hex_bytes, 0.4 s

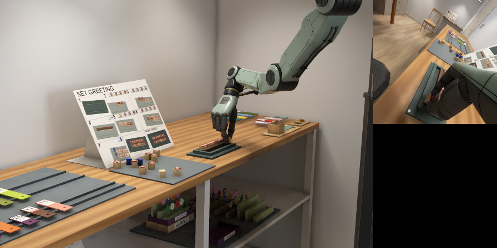R 171 518 2280, 5 100 -3, -60 1 -80, 6, tips 20 38 148, 21 72 150, 8 53 78, -13 51 69. Base. Camera 1419, 0 20 98, 100 -1 0

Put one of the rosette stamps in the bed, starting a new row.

8257FB8577D35D07FDFFF800800800800800800800800800800800800800800800
